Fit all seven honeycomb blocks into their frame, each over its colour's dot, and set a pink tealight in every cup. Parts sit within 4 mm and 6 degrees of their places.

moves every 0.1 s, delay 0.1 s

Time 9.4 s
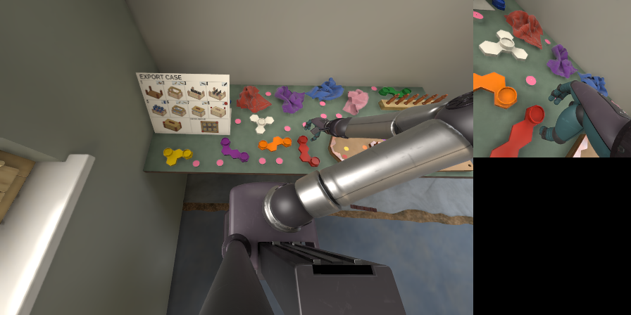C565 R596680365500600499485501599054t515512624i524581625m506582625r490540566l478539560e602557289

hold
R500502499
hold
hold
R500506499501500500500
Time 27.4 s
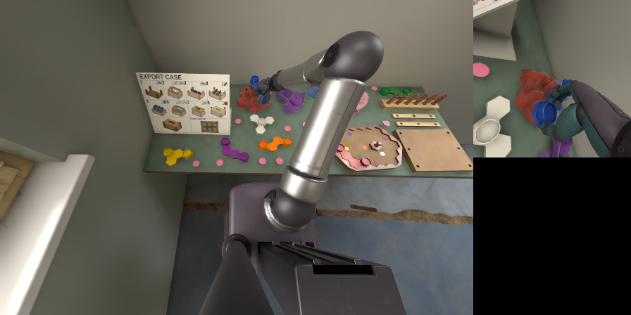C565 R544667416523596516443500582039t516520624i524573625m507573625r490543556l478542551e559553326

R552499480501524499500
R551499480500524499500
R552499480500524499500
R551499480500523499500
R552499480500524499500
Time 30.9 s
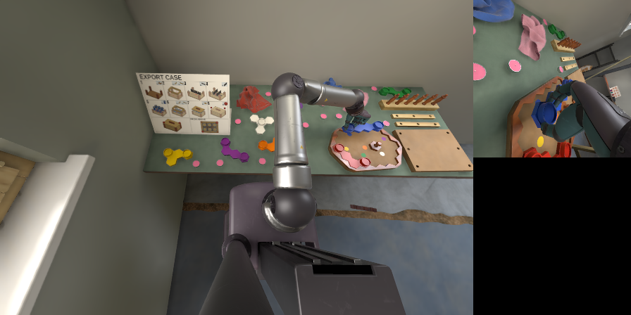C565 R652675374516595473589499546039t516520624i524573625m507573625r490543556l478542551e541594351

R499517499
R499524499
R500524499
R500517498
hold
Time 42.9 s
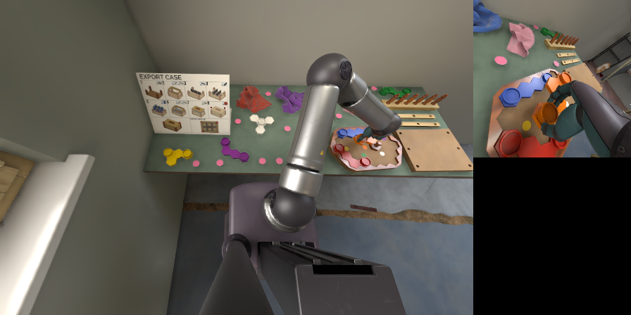C565 R663670353501600499586499551039t515519624i524573625m506573625r490543556l478542551e564575340

R518518499
hold
R501502499
hold
hold
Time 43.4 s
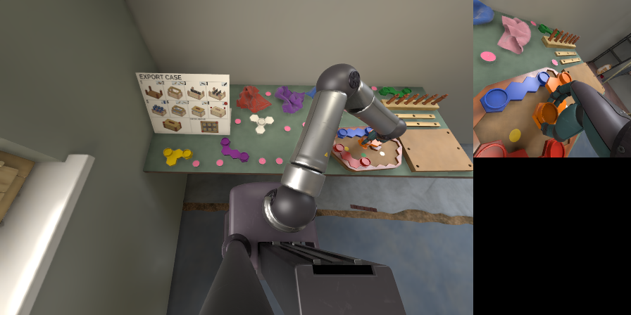C565 R668675352502600499586499552039t515519624i524573625m506573625r490543556l478542551e569579340

hold
hold
R498498500
Rt500518496
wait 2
R498507498499500499500
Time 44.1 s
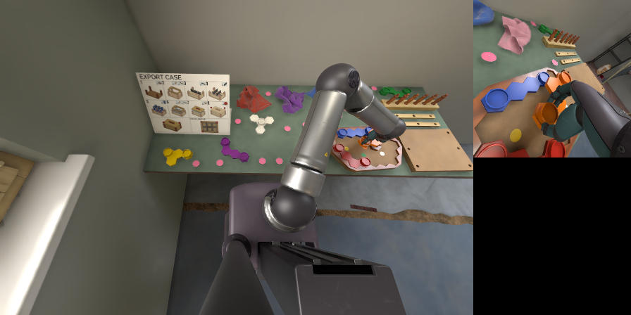C565 R667675353502600499586499552039t514520624i524573625m506573625r490543556l478542551e568579340

R497515498
R496522498
R497523499499499500500
R499515499
R499508499
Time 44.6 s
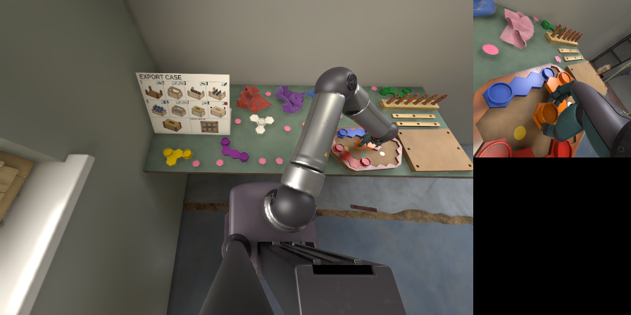C565 R666683352502600498585499552039t514520624i524573625m506573625r490543556l478542551e570583342

R499501499500500499500
R499499499
hold
hold
R500501500500501500500
R499503501500502499500
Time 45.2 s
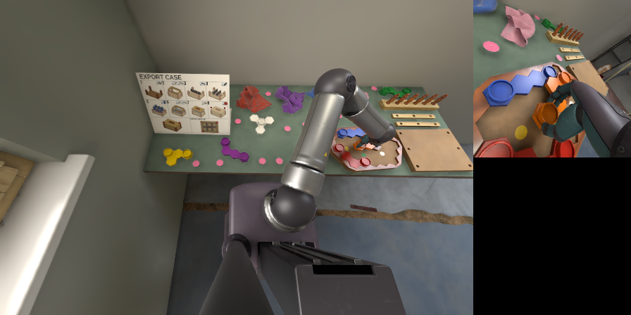C565 R666684352503600498585499552039t514520624i524573625m506573625r490543556l478542551e570584342

R499505501
R499506500
R500506499500501500500t502517496
R500506498
R500506499
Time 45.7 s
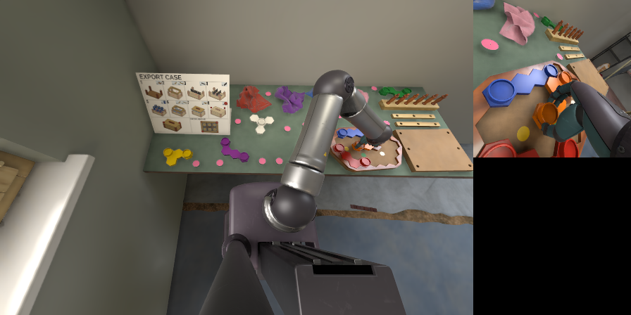C565 R666686353503600497587499550039t514520624i524573625m506573625r490543556l478542551e570586342

R499505499
R499505499
R499504499
hold
hold
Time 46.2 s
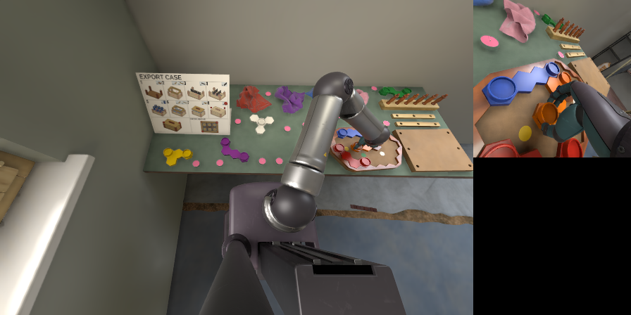C565 R666689353503600497587499550039t515519624i524573625m506573625r490543556l478542551e570587343

hold
R499499499500499500500
Rt501513498i499493499m500493498
R500499499t500505500i500498500m500498500e499504502
Rt500499500i500501500m500501500
Rt500497500i500503500m500503500
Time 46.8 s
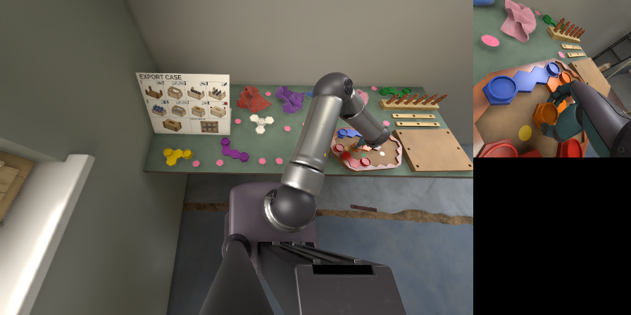C565 R667689353503600497586499551041t514518624i524574625m506574626r490543556l478542551e570588343

Rt500495500i500505500m500505500
Rt500493500i500507500m500508500r500498504l500498504
Rt500496500m500506500r500499504l500499503
Ri500503500r500498507l501498506
R499497499500499500500l501499503
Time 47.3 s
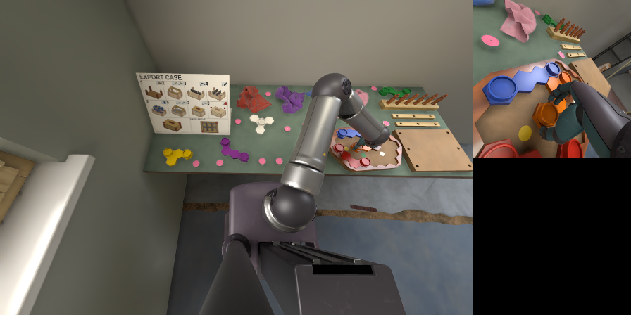C565 R667689353503600497586499551055t514512624i524581625m506582626r490541560l478540554e570588343

R499486499r500500504l500500502
R496472498500497500500r500500502l500500502
R483461498501493500500r500500502l501499502
R467458497501488500500l501499503
R449466497500483500500r500500502
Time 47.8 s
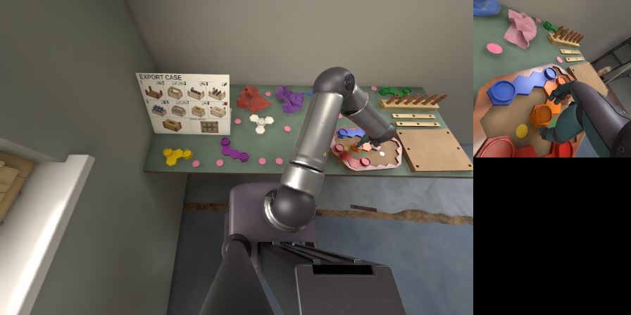C565 R662678352503600498582498557055t514512624i524581625m506582626r490541565l479539558e566579341

R439476497500480500500e462466494
R433487497500479501500e462473494
R431492496500479501500e463477494
R431496496500479501500e465479493
R430498496500478501500e466481492
